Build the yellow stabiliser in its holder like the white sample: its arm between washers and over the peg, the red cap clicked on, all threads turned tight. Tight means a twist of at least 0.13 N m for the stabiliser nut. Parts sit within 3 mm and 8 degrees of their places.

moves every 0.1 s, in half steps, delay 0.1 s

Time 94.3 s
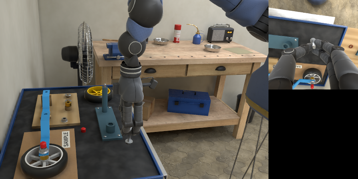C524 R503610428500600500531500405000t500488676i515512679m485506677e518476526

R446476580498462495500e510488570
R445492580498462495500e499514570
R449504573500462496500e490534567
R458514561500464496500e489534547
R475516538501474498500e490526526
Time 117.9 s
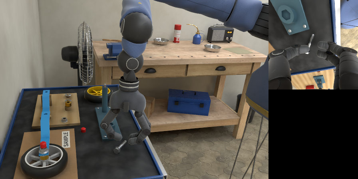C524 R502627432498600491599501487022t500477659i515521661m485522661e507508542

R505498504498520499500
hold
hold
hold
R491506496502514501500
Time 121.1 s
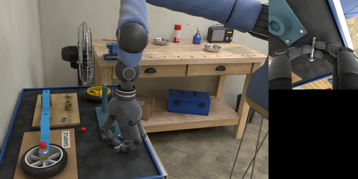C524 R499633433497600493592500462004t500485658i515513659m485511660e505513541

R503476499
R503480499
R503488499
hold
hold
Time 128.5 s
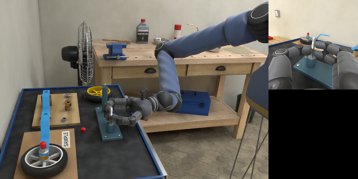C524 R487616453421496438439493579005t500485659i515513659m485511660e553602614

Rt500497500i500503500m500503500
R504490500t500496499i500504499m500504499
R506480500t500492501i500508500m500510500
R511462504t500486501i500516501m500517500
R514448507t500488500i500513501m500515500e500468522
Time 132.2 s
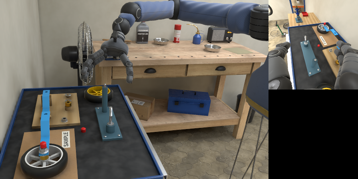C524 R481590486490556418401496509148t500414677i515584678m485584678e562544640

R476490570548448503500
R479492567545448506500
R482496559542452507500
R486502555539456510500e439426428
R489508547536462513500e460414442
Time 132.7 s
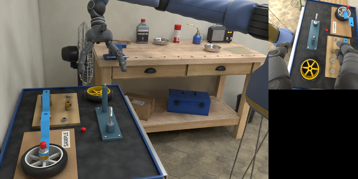C524 R475590505518582446407497464148t500414677i515584678m485584678e543531623

R490512543531466514500e473414452
R492516540527468514500e480424456
R489526541526466516500e483434460
R488536544528462521500e490434464
R490542543526462522500e496436471
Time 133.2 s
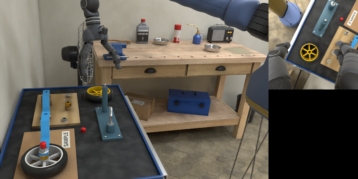C524 R472596517520594474422499437148t500414677i515584678m485584678e537511612

R494546538523464524500e502442477
R497546531519468522500e504452482
R499546521516472519500e500476487
R500542511511478515500e496498494
R503540503508484512500
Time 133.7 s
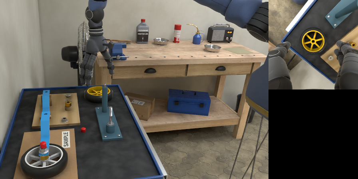C524 R469609527506600496445500416148t500414677i515584678m485584678e537498607

R503530499505492508500
R503520497
R503510497
R505504498
hold
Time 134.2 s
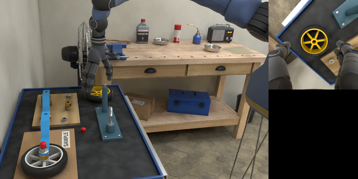C524 R469617528500600501451501413148t500414677i515584678m485584678e536500607

hold
hold
R501516496
R500534494497498501500
R500544494
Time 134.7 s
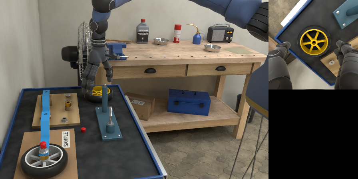C524 R469619527500600500452500413148t500414677i515584678m485584678e535501607

R503540499e493516497
R504530500e492510493
R503514497e494512498
R503506497
R503502499
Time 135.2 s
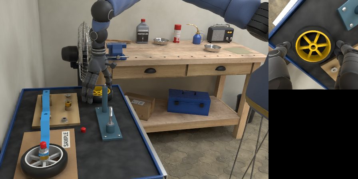C524 R469628527500600500452500412148t500414677i515584678m485584678e534505606

R503500499
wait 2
Rt500505500i500496500m500496500
Rt500506500i500495500m500495500
Ri500495500m500495500
Rt500503500i500495500m500496500
Ri500495500m500496500
Rt500502500i500495500m500496500
Rt500502500i500495500m500496500
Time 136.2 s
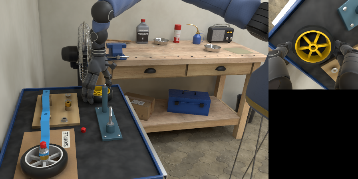C524 R469629527500600499452499412132t500421677i515576678m485576678e534505606

Rt500503500i500495500m500496500
Rt500503500i500495500m500496500
Rt500504500i500495500m500496500
Rt500499500i500500501m500495500
Ri500501500m500495500
Rt500504501i500496501m500498501
Rt500514502i500490501m500494501
Rt500521502i500485501m500488501
Rt500521502i500484501m500486501
Rt500521501i500483501m500485501
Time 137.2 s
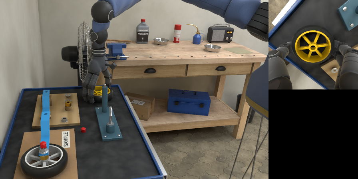C524 R469629527500600499452499412121t500426677i515570678m485569678e533505606

R503492499m500485501
R503486499i500483501
R503480499
R503476499
R503474499
R503474497
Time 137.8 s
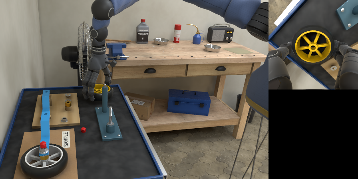C524 R469625527500600499452499412121t500426677i515570678m485570678e534504607

R503480497
R503488499
hold
hold
hold
R503470497
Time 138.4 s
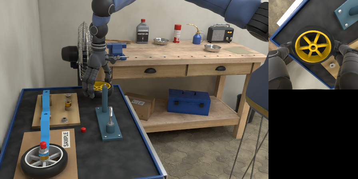C524 R469622527500600499452499412121t500426677i515570678m485570678e535503607

R503442497e509476499
R502414494e512462496
R504400489e511460493
R509396471e506460485
R513406454e498458471
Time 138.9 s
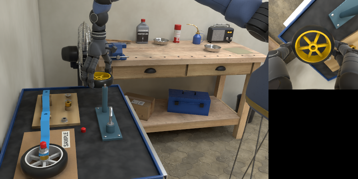C524 R469607526499600499452499412121t500426677i515570678m485569678e538496607

R519426432e487456455
R524446413e485440437
R528468402e480448428
R530484396e473468430
R530494396e468486432
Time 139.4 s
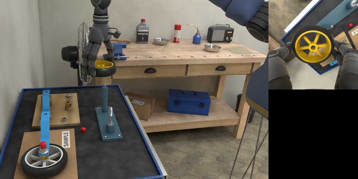C524 R474591508500600500452500412121t500426677i515570678m485570678e536482594

R530496398e468492432
R532498399e468496431
R531496394e469496429
R531496394e469496424
R530500396e469500422
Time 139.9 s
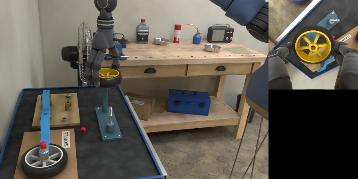C524 R481590481500600500452500412121t500426677i515570678m485569678e528478575

R532510399e471506423
R529522404e470514425
R523536427e471524440
R515544454e475530463
R508540479
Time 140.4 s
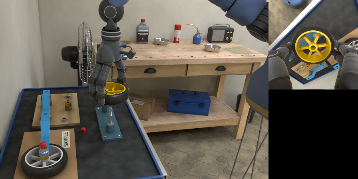C524 R487595456500600500452500412121t500426677i515570678m485570678e520478555

R505522493
R504508500
R504502500500500500500
hold
hold
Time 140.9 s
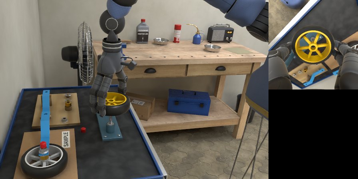C524 R488602453500600500452500412121t500426677i515570678m485569678e518482553

hold
hold
R502502501
R501506503
R501510503
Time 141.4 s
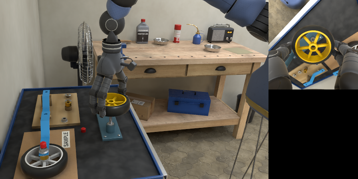C524 R488603453500600500452500412121t500426677i515570678m485569678e518483553

R503514499
R503530497
R503546497e486528493
R503556499e485532494
R503554499e485534494
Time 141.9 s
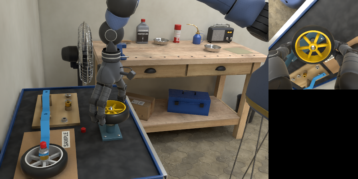C524 R488612454500600500452500412121t500426677i515570678m485570678e515487552

R504540500
R503520499
R505508498
R504504500
hold
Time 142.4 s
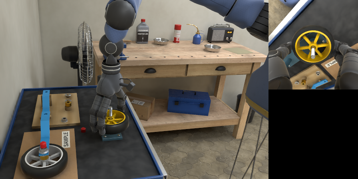C524 R488620454500600500452500412121t500426677i515570678m485569678e513492551

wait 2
Rt500510501i500491501m500492501
Rt500501500i500500501m500500501
Rt500499500i500502500m500502500
Rt500498500i500503500m500503500
Rt500496500i500503500m500503500
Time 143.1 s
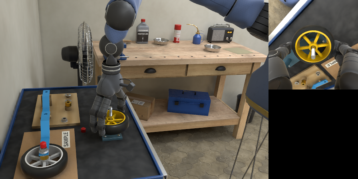C524 R488620454500600500452500412124t500425676i515572679m485571679e513492551

Rt500493500i500507500m500508500
Rt500493500i500508500m500509500
Rt500496500
hold
hold
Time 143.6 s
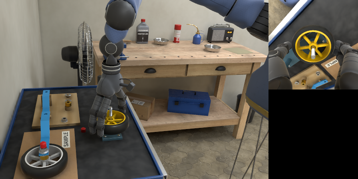C524 R488620454500600500452500412142t500417676i515581678m485582678e513492551

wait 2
R503490497
R503474497
R503464499
R503462499
R503470499
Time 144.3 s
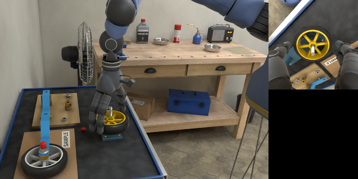C524 R488616454500600500452500412142t500417676i515581678m485582678e514490552

hold
hold
hold
R502472501t500511501i500492500m500492500e506484500
R497444503t500514501i500489500m500489500e514468507
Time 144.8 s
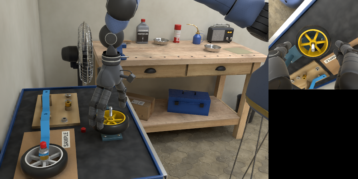C524 R488613454500600500452500412142t500417676i515581678m485582678e515489552

R484418513t500512500i500489500m500489500e522462517
R469414527i500489499m500490499e523464524
R447428544t500503500i500489500m500489500e521474529
R430452557t500503500i500489500m500489500e514486526
R419476564t500506500i500488500m500488500
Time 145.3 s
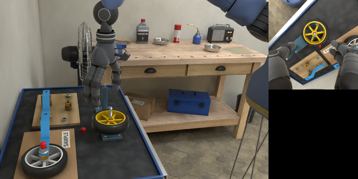C524 R481595460500600499452500412112t500431677i515565678m485566678e520479557

R417488567t500508500i500488500m500488500
R419496568t500509500i500488500m500488500
R419500568t500509500i500488500m500488500e498510512
R420512566t500509500i500488500m500488500e494514504
R423526563t500508500i500488500m500488500e489524502
